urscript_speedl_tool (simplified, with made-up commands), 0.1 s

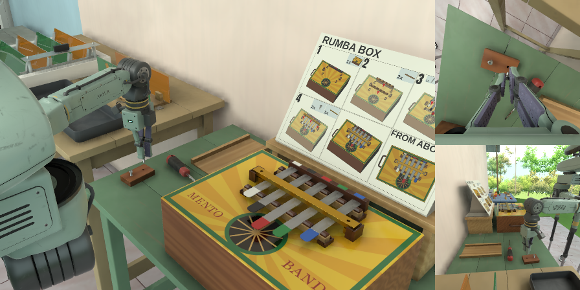R -221 654 1099, 0 100 1, 41 -1 91, 7. Base. Camera 737, 0 50 87, 100 0 0

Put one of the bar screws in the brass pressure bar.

speedl(in_tool([-0.115, -0.038, -0.139, -0.02, 0.01, -0.90]), a=5)
rq_move(255)
set_base([0.000, 0.000, 0.00])
